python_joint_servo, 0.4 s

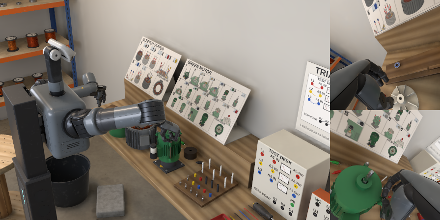R joints 103 73 -118 134 49 -68 118, 522 -172 184, -1 0 -100, 92 -40 -1, 0, tips 15 34 108, 25 54 110, 6 45 63, -14 43 56. L joints -17 52 8 120 22 -80 61, 452 505 119, 0 -1 -100, -70 -72 1, 36, tips 17 -20 123, 26 -73 125, 6 -73 125, -13 -40 67. Torso joints 659. Base. Camera -410 -1593 1292, 47 74 -48, 85 -53 0
right.servo_j([1.801, 1.265, -2.061, 2.339, 0.849, -1.195, 2.062])
right.gripper.move(0.000)
right.move_thumb(0.015, 0.034, 0.108)
right.move_index(0.025, 0.054, 0.110)
right.move_middle(0.006, 0.045, 0.063)
right.move_ring(-0.014, 0.043, 0.056)
left.servo_j([-0.295, 0.915, 0.133, 2.098, 0.384, -1.389, 1.064])
left.gripper.move(0.036)
left.move_thumb(0.017, -0.020, 0.123)
left.move_index(0.026, -0.073, 0.125)
left.move_middle(0.006, -0.073, 0.125)
left.move_ring(-0.013, -0.040, 0.067)
torso.move(0.659)
base.move(0.000, 0.000, 0.000)

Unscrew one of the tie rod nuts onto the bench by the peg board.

right.servo_j([1.853, 1.449, -2.211, 2.298, 0.765, -0.562, 1.269])
right.move_thumb(0.022, 0.053, 0.098)
right.move_index(0.024, 0.036, 0.096)
right.move_ring(-0.013, 0.043, 0.056)
left.servo_j([-0.290, 0.915, 0.129, 2.092, 0.384, -1.387, 1.064])
left.move_thumb(0.017, -0.020, 0.124)
left.move_index(0.026, -0.072, 0.125)
left.move_ring(-0.013, -0.040, 0.066)
